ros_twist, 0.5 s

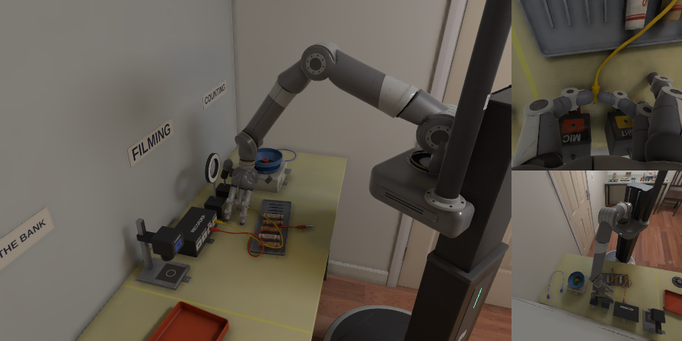R 604 301 10, -1 14 -99, -58 80 12, 4, tips 0 -17 158, 30 94 176, 0 10 161, -30 94 177. Base. Camera -378 960 834, 70 -52 -49, -60 -80 -1

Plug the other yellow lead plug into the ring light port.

twist: {linear: {x: 0.000, y: 0.000, z: 0.000}, angular: {x: 0.00, y: 0.00, z: 0.00}}
gripper: {position: 0.015}
thumb: {thumb_x: 0.000, thumb_y: -0.026, thumb_z: 0.010}
index: {index_x: 0.000, index_y: 0.000, index_z: 0.000}
middle: {middle_x: 0.000, middle_y: 0.031, middle_z: 0.013}
ring: {ring_x: 0.000, ring_y: 0.000, ring_z: 0.000}
cmd_vel: {linear: {x: 0.000, y: 0.000}, angular: {z: 0.000}}
